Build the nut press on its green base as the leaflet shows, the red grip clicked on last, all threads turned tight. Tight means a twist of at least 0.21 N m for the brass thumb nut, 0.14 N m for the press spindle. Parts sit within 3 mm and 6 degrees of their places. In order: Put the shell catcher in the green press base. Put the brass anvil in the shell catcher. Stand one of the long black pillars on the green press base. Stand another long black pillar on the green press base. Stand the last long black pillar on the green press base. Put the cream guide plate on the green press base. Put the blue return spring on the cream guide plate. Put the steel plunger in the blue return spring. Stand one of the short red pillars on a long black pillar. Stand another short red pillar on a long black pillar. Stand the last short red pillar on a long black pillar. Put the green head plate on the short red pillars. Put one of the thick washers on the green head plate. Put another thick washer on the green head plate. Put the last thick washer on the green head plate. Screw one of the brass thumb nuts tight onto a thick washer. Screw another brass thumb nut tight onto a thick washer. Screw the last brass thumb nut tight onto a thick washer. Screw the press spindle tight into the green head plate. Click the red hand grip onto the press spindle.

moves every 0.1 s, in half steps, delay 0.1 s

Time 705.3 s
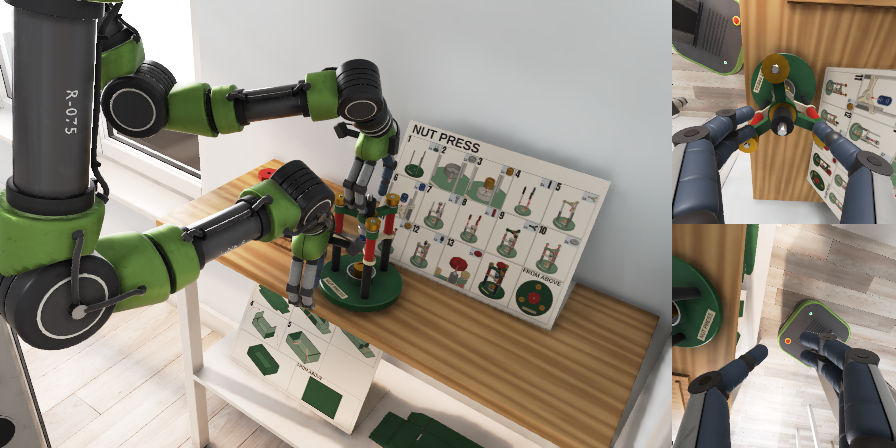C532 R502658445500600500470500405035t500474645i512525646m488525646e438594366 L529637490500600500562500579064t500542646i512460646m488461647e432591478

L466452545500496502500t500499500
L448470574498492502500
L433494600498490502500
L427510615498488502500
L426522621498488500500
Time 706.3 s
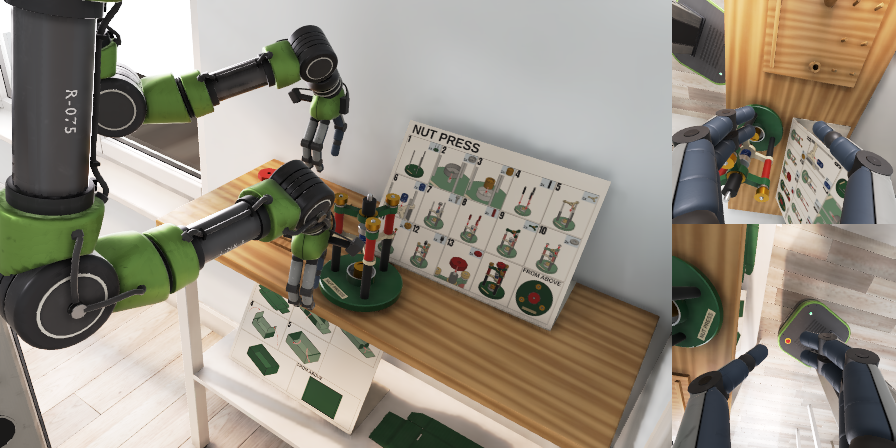C532 R502658445500600500470500405035t500474645i512525646m488525646e438594366 L507637528500600497551502586064t500541646i512460646m488461647e418595485

L438548621502488500500
L440548621502488500500
L440550621502486500500
L442550620502486500500
L442552620502488500500
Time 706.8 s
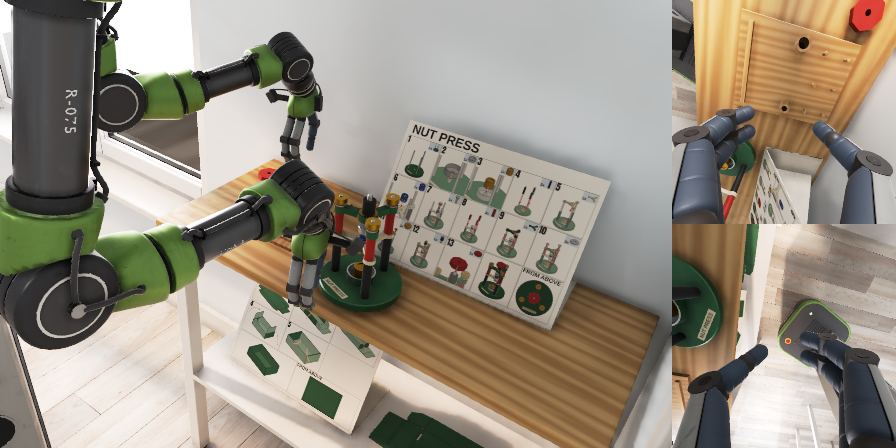C532 R502658445500600500470500405035t500474645i512525646m488525646e438594366 L495647553500600497543502590064t500541646i512460646m488461647e415595490

L444552620504488499500
L444554620504488499500
L444556618504488499500
L447560616502488500500
L447564615502488500500
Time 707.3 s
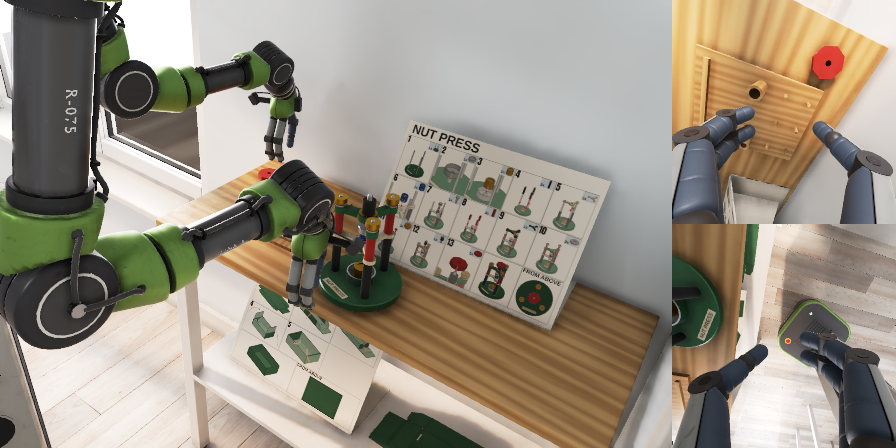C532 R502658445500600500470500405035t500474645i512525646m488525646e438594366 L482660580500600499534501594064t500541646i512460646m488461647e418592501

L453568605502488500500
L458572590504490501500
L470568566
L481556537
L491538515
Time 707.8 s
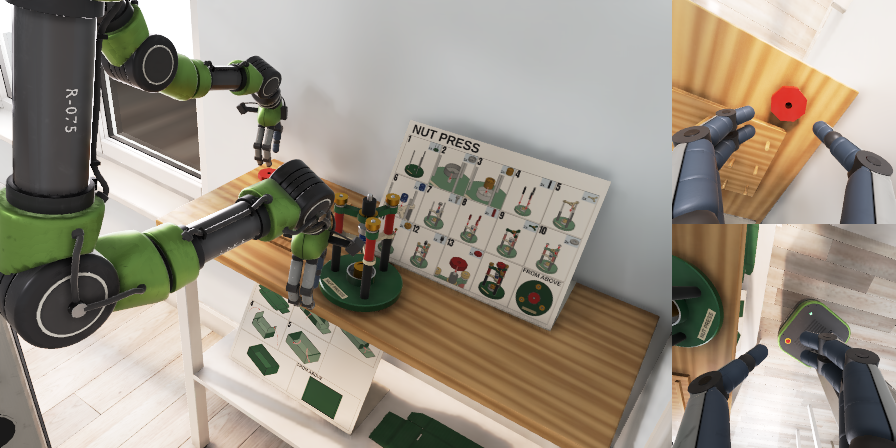C532 R502658445500600500470500405035t500474645i512525646m488525646e438594366 L475673598500600499528501596064t500541646i512460646m488461647e423587514

hold
L498506498
hold
hold
hold
hold
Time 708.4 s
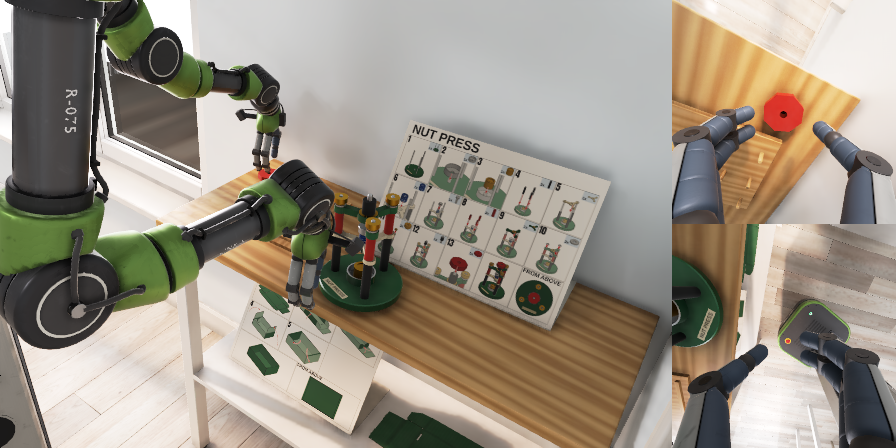C532 R502658445500600500470500405035t500474645i512525646m488525646e438594366 L474677599500600500528500596064t500541646i512460646m488461647e425585517

hold
L500498498
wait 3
L500510498
L501524496
L498538498
L498542498500498500500
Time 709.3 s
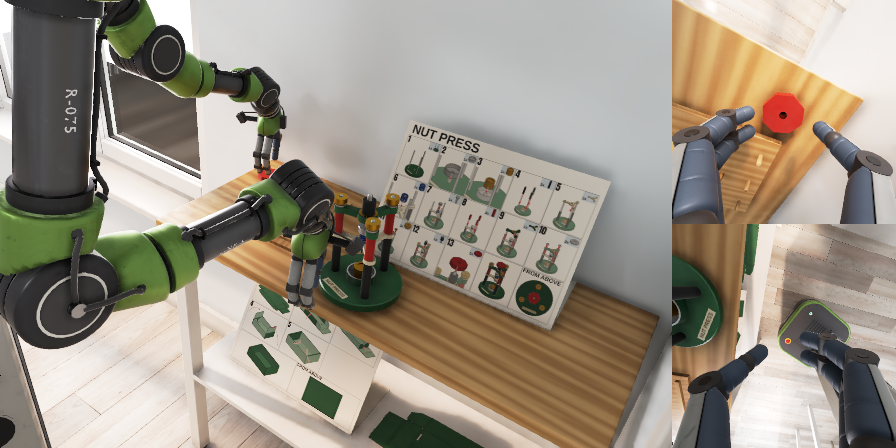C532 R502658445500600500470500405035t500474645i512525646m488525646e438594366 L475679599500600500528500596064t500541646i512460646m488461647e426584518

L498538498
L498528498
hold
hold
L499500496
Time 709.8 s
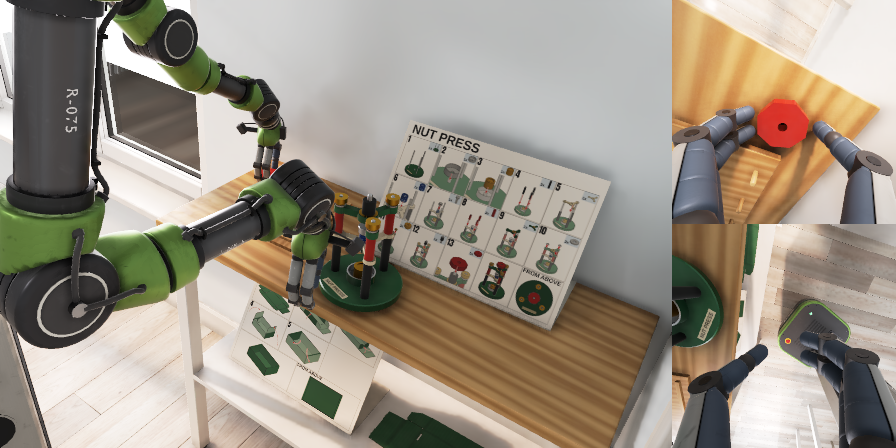C532 R502658445500600500470500405035t500474645i512525646m488525646e438594366 L475686599500600500527500596064t500541646i512460646m488461647e430578525

L499498496
hold
Lm500499500
hold
Lt500496500i500504500m500504500
Lt500495500i500505500m500505500
Lt500495500
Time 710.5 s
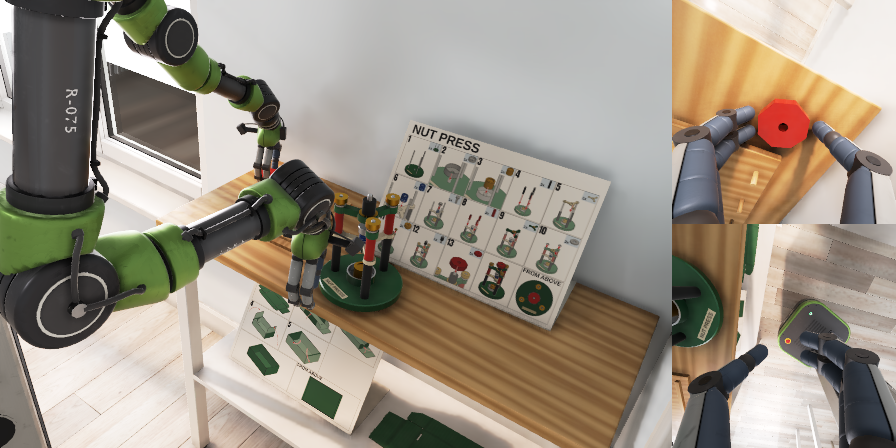C532 R502658445500600500470500405035t500474645i512525646m488525646e438594366 L475686599500600500527500596059t500539646i512462646m488463646e430578525

Lt500495500i500505500m500505500
Lt500495500i500505500m500505500
Lt500495500i500505500m500505500
Lt500499500i500501500m500501500
Lt500488497i500508498m500508498
Lt500476493i500518496m500518496
Lt500467487i500525493m500525493
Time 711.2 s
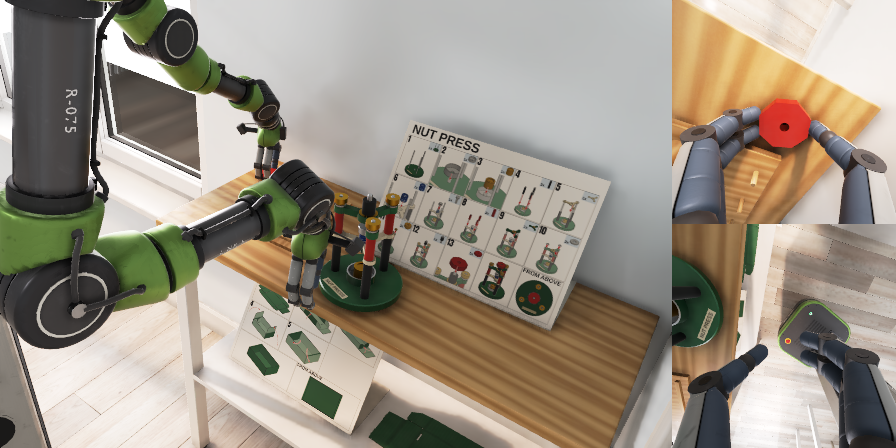C532 R502658445500600500470500405035t500474645i512525646m488525646e438594366 L475686599500600500527500596049t500533645i512467646m488467646e430578525

L498494498t500469488i500525493m500525493
L498478498t500469489i500526493m500527493
L502456490i500527492
L513432470500504498500
L526414444500506498500
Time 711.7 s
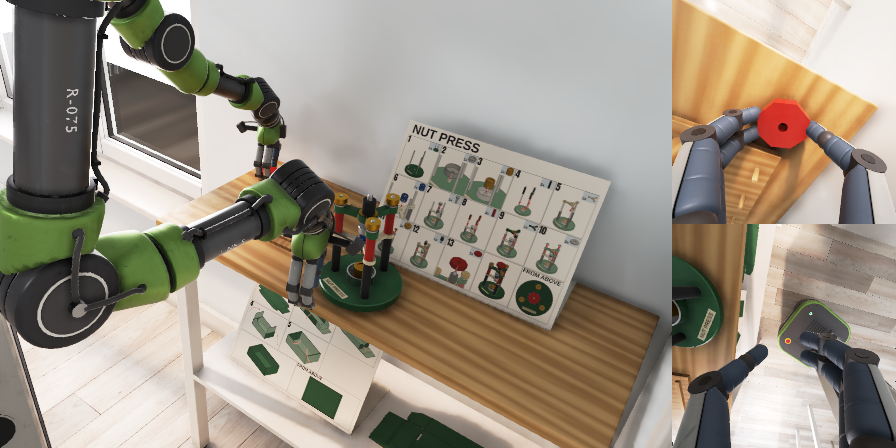C532 R502658445500600500470500405035t500474645i512525646m488525646e438594366 L475683598500600500527500596047t500531644i512467646m488467646e426583519

L537410419500508500500
L546412403500508500500
L551418393500508500500
L554424390498508500500
L555430388498510500500
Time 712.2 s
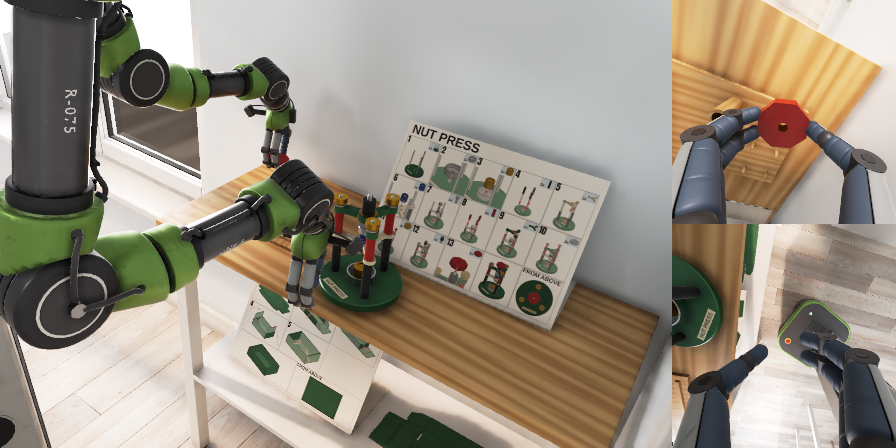C532 R502658445500600500470500405035t500474645i512525646m488525646e438594366 L482667583500600500532499595047t500531644i512467646m488467646e420591504

L555432386498510500500
L555436384500510500500
L555436384500510500500
L557438384500508500500
L556438382498508500500
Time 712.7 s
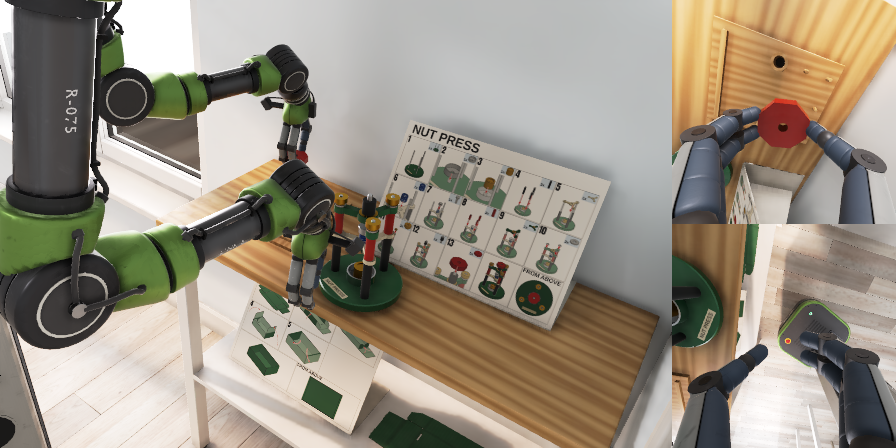C532 R502658445500600500470500405035t500474645i512525646m488525646e438594366 L494653560500600501538499592047t500531644i512467646m488467646e417594493

L558438382498510500500
L558440382498510500500
L555442384498510500500
L555442384500510500500
L556442382500510500500
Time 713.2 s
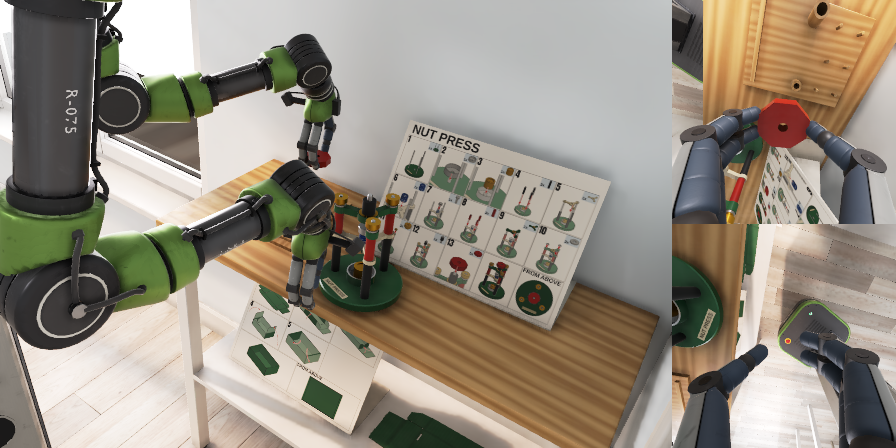C532 R502658445500600500470500405035t500474645i512525646m488525646e438594366 L506641536500600500544500590047t500531644i512467646m488467646e419594487

L558442382500510500500
L558444380498510500500
L558446380498510500500
L558450380498510500500
L556456382498510500500
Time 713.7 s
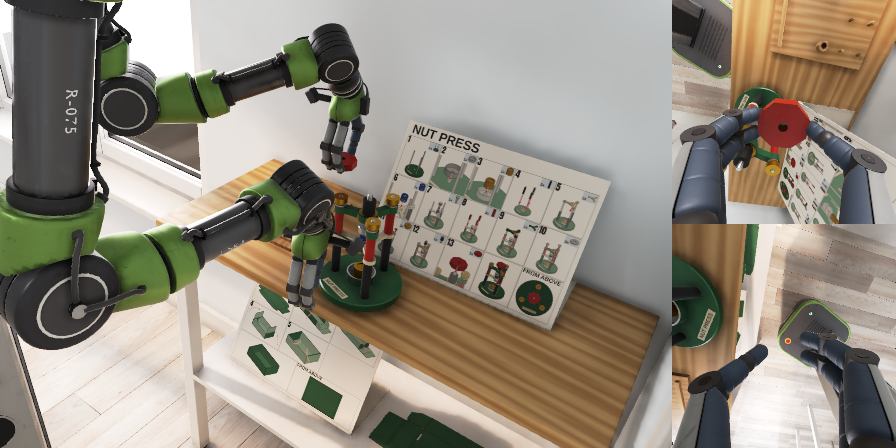C532 R502658445500600500470500405035t500474645i512525646m488525646e438594366 L518629512500600501550499586047t500531644i512467646m488467646e426593483

L550472391500508500500
L543490408500506500500
L527510438
L514522468498502500500
L504520489498502500500
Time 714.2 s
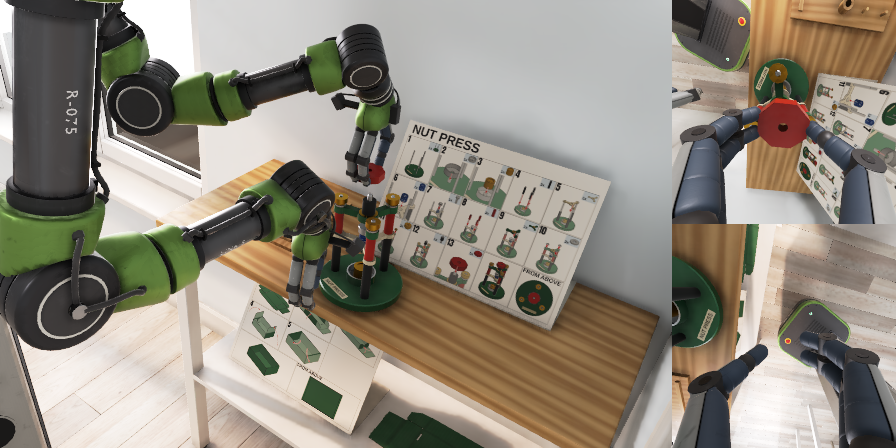C532 R502658445500600500470500405035t500474645i512525646m488525646e438594366 L529625491500600501555499584047t500531644i512467646m488467646e435590478

L498510498
hold
hold
hold
hold
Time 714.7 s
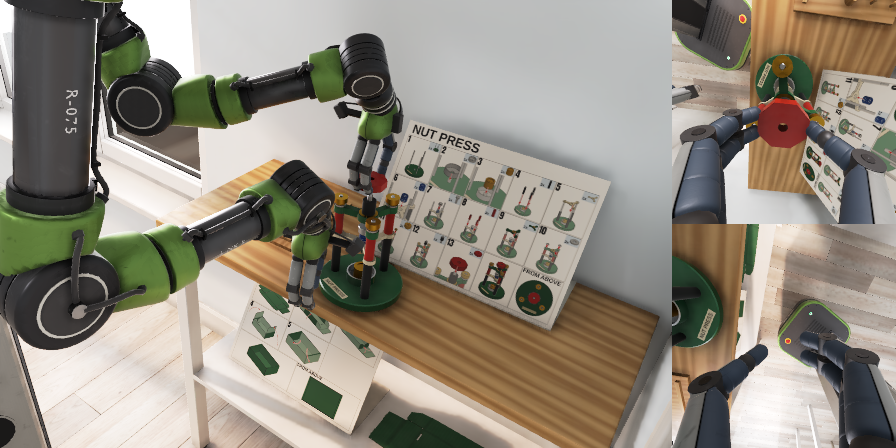C532 R502658445500600500470500405035t500474645i512525646m488525646e438594366 L529627489500600500556500583047t500531644i512467646m488467646e435590477

Lt500470490m500527491
hold
L498500502
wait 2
L498508502
L498518502498498502500
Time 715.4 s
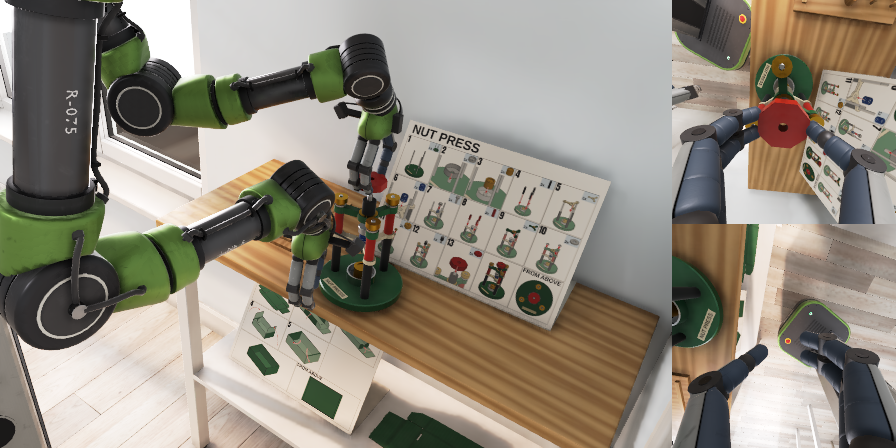C532 R502658445500600500470500405035t500474645i512525646m488525646e438594366 L529628490500600500556500583047t500531644i512467646m488468646e435590478

L498526502
L500524500496498501500
L500520500
L498514500
L498508500
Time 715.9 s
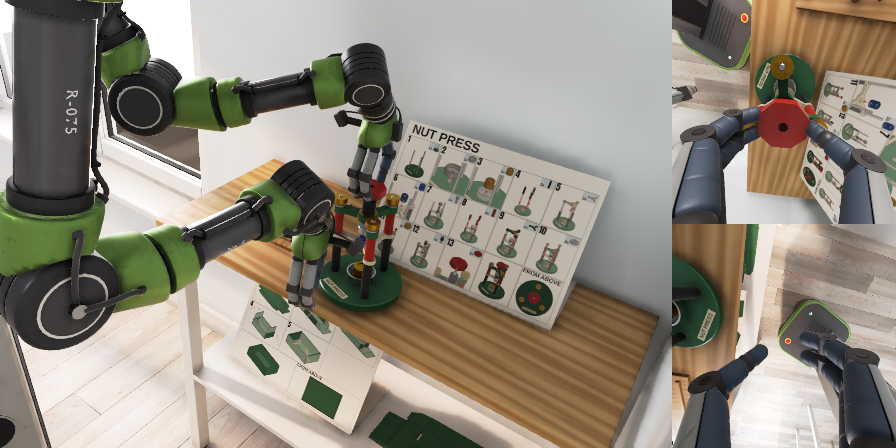C532 R502658445500600500470500405035t500474645i512525646m488525646e438594366 L530632490499600498555502584047t500531644i512467646m488468646e435590478

L496504499
hold
hold
hold
L498506500
L498512500
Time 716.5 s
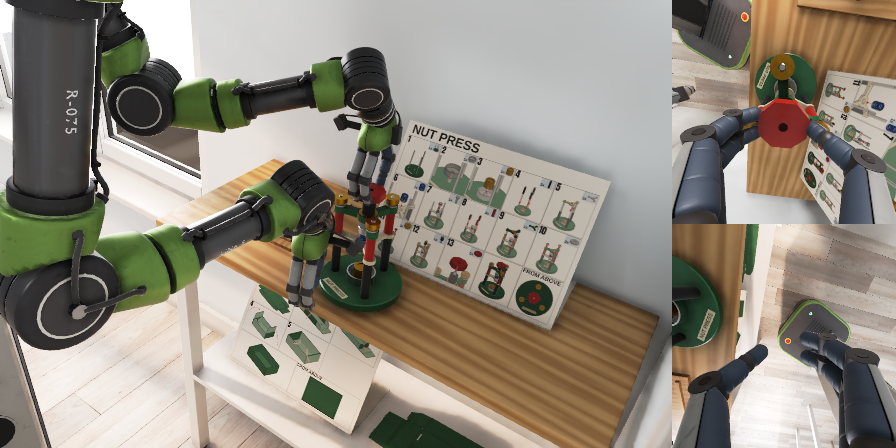C532 R502658445500600500470500405035t500474645i512525646m488525646e438594366 L529633490499600498555502584047t500531644i512467646m488468646e435590478

L498518500
L498518500502500500500
L498518500
L498520500
L498520500
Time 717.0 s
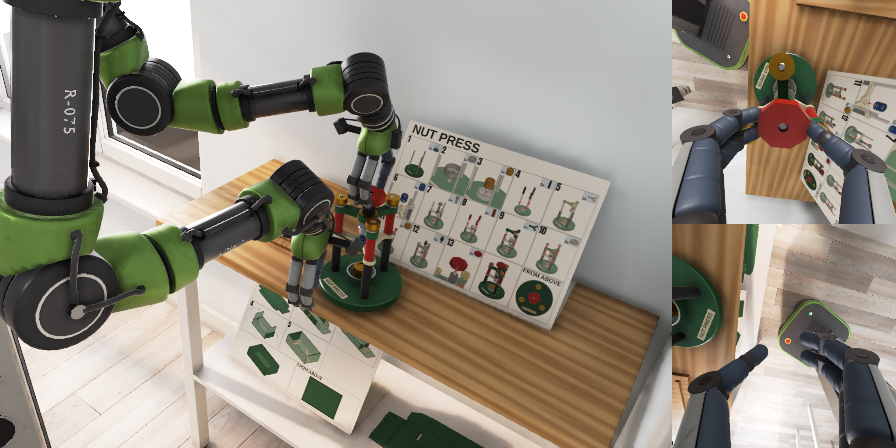C532 R502658445500600500470500405035t500474645i512525646m488525646e438594366 L530635490499600499555502584047t500531644i512468646m488468646e435589478

Lt500469488i500526493m500525493
hold
hold
L496510499
L496500499
